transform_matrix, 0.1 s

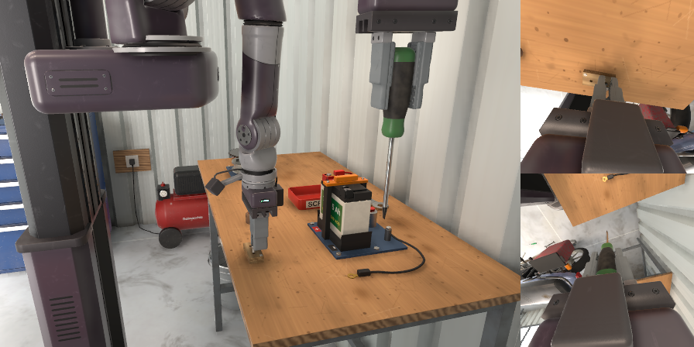R 326 -344 345, 0 0 -100, 99 -15 0, 30. L 215 -95 39, 0 1 -100, 0 -100 -1, 10. Base. Camera 63 -733 395, 23 92 -31, 97 -24 -1
right matrix: 0.148 0.989 0.001 0.326 0.989 -0.148 0.002 -0.344 0.002 0.001 -1.000 0.345; gripper: 0.030
left matrix: 1.000 0.000 -0.001 0.215 0.000 -1.000 0.007 -0.095 -0.001 -0.007 -1.000 0.039; gripper: 0.010
base: 0.000 0.000 0.000

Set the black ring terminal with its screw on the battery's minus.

right matrix: 0.149 0.989 0.001 0.326 0.989 -0.149 0.002 -0.343 0.002 0.000 -1.000 0.346; gripper: 0.000
left matrix: 1.000 -0.009 -0.004 0.229 -0.009 -1.000 0.001 -0.112 -0.004 -0.001 -1.000 0.057; gripper: 0.009
